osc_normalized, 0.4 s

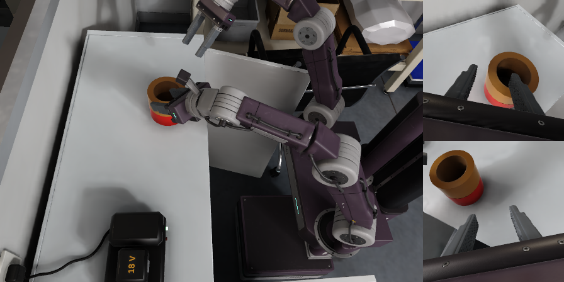R 495 -324 454, 52 38 -76, 59 -81 -1, 56. L 573 -106 467, 54 -55 -63, -72 -69 -1, 56. Camera 529 431 1147, -9 -51 -85, -100 4 8

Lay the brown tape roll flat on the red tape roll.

[0.000, 0.000, 0.000, 0.000, 0.000, 0.000, -0.01, -0.306, 0.376, 0.028, 0.102, 0.113, 0.047, -0.02]
